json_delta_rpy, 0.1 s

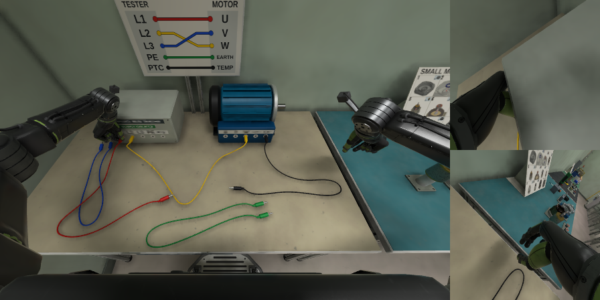R 454 -438 143, 7 2 -100, 30 -95 0, 21, tips 15 29 124, 24 65 125, 7 65 125, -10 40 66, -22 39 60. L 578 462 60, 10 -17 -98, 7 -98 17, 5, tips 11 -35 124, 23 -54 125, 10 -56 124, -11 -43 56, -22 -42 51. Base. Head 0 52. Camera 96 0 585, 62 0 -78, 0 -100 0

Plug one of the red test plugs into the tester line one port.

{"right": {"position": {"x": 0.3, "y": 0.2, "z": -0.1}}, "left": {"position": {"x": -2.8, "y": 0.8, "z": -0.4}, "rotation": {"roll": -0.2, "pitch": -0.1, "yaw": -0.5}, "grip": 0.00}, "base": {"forward": 0.1, "left": 0.0, "turn_left": -0.1}}
